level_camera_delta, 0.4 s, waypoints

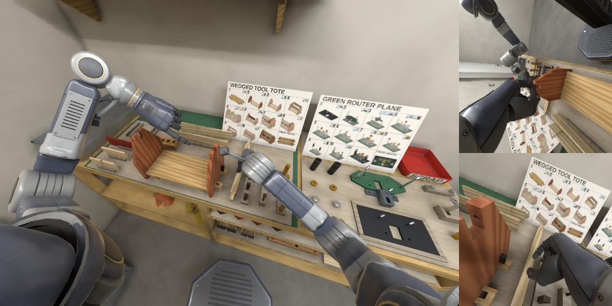R 43 519 379, -28 95 14, 33 -4 94, 11, tips 15 28 124, 15 66 126, 7 43 74, -10 41 66, -22 40 59. L -177 336 397, 26 82 50, -78 -12 61, 0, tips 33 -78 94, 29 -110 122, 5 -40 64, -9 -37 59, -22 -37 55. Base. Head 9 49. Camera 624, 0 75 66, 100 0 0

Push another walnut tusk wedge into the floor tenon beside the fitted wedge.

R553508486502500497501t500500500i500500500m500500500r500500500l501499501 L500500500500500500500t500500500i500500499m500500500r500500500l500500500 B500500500
